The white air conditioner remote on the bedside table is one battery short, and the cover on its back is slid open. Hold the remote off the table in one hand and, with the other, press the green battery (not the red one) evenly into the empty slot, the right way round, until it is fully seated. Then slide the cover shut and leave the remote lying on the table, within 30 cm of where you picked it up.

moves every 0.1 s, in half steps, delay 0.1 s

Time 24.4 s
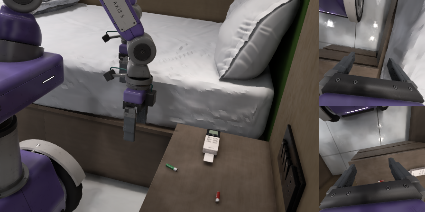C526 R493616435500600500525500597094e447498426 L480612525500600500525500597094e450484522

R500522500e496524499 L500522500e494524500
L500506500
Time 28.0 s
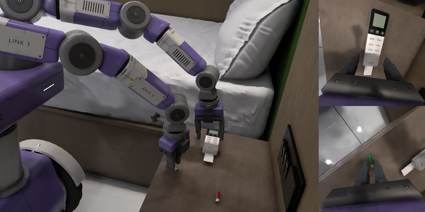C526 R525657455509598520560479577019e458561425 L559650489520598502595481477070e484554498

R501514502 L508532500
R500508500 L506520502501498498500
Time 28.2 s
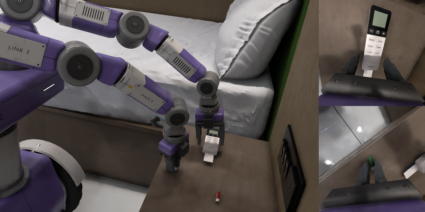C526 R525659456509598520560479577018e457567424 L560654489520598502595481477070e483561494

L502510501
hold
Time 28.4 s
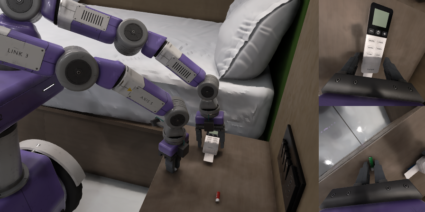C526 R525660456509598520560479577018e456569424 L561657489521598502595480477070e482565492

hold
R500504500501500498482 L502500501500500500472
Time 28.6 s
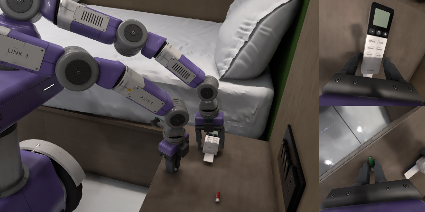C526 R525660456509598520560479577018e456569424 L561657489521598503595480478070e482565492

hold
hold
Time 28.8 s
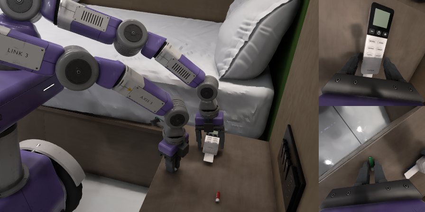C526 R525660456509598520560479577018e456568424 L561657489521598503595480478070e482566492

hold
hold
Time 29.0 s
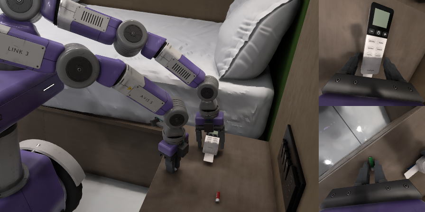C526 R525660456509598520560478577018e457567425 L561657489521598503595480478070e482566492

hold
hold
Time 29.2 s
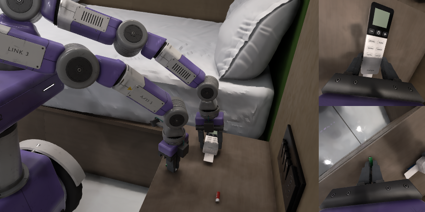C526 R525660456509597520560478577009e457567425 L561657489521598503595480478054e482566492

hold
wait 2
R501494498 L500490500
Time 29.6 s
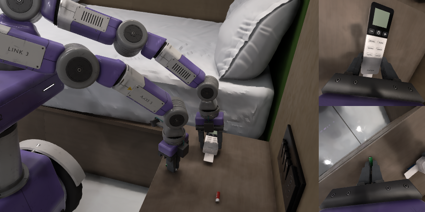C526 R525660456509597520560478577009e457567425 L561657489521598503595480478053e482566492

R499482496500498500500 L499480498498500501500
R497464489499494496500 L492464492491500504500
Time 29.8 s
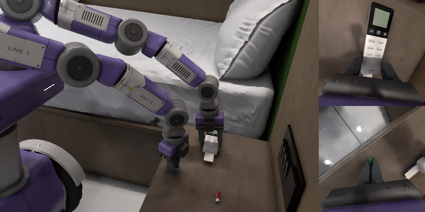C526 R525659455509597520560478577009e457567425 L561656489521598502596480478053e482565493

R491450481500490494500 L485452481482500505500
R487442472498484491500 L478442473474500505500
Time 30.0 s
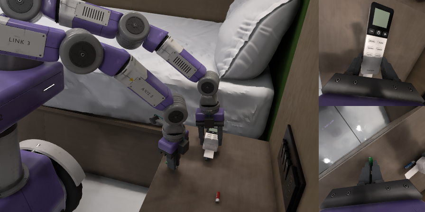C526 R525655454511597520557477579009e459558425 L560652487519598498596481479053e483560495

R480436459497476487500 L470440465464500509500
R475432449499470483500 L464434457457500511500
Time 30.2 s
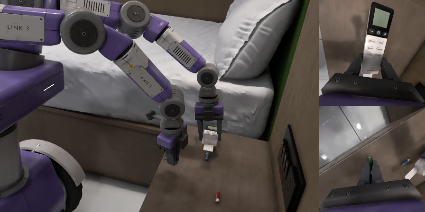C526 R523648451513597521551475583009e460546424 L557645484517598487596481481053e483553501

R470424438498466479500 L458424449451500513500
R464414428498462477500 L453414443444500515500
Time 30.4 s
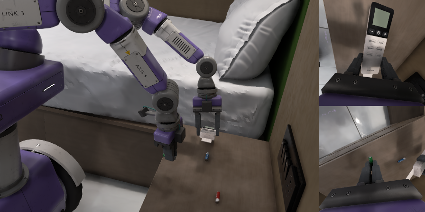C526 R521640445518596522538472588009e460533420 L553638479513595471597482484053e481548508

R463408425499458475500 L449410438439502516500e468496570
R463408425497456474500 L445412435437500516500e464510569
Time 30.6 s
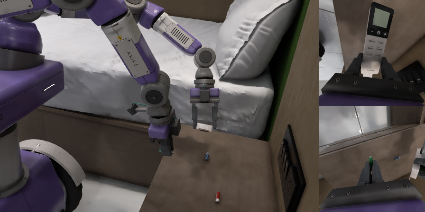C526 R517630436525594525522470593009e459520410 L548628473508587452598485488053e479545516

R463410425497456474500 L442418434437500516500
R464408428499458475500 L438422431438500514500
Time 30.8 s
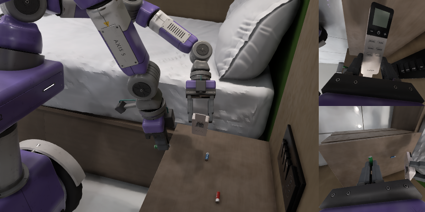C526 R513620429530591528503470595009e456509397 L542619466503574433599488491053e475546523

R465404438499456475500 L433426427437500516500
R468396452497452472500 L433426429437500516500
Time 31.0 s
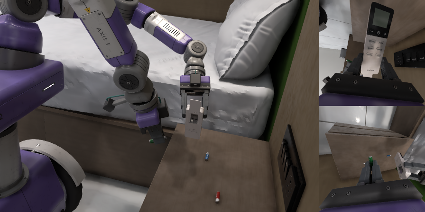C526 R509610421534588533485471594009e450501384 L535611458500557418599491494053e471548529

R469392462496450470500 L433426434437500516500
R471390471498450468500 L433428434437500516500
